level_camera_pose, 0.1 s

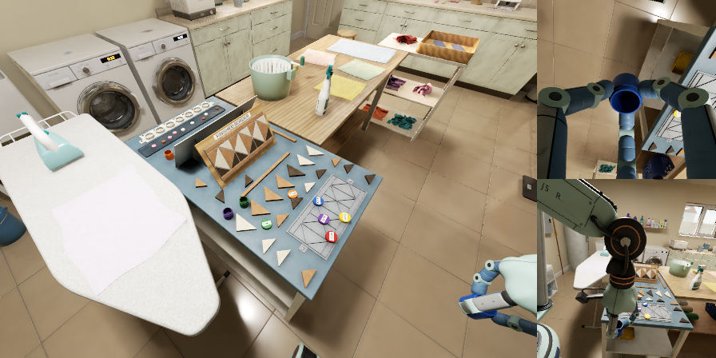R 362 403 57, 0 100 0, -62 0 79, 28, tips 0 -23 145, 19 11 145, -19 11 145. Base. Camera 665, 0 77 64, 100 0 0
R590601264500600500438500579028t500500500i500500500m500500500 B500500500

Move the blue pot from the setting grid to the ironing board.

R590601264500600500438500579013t500527485i469482478m532482477 B471530505
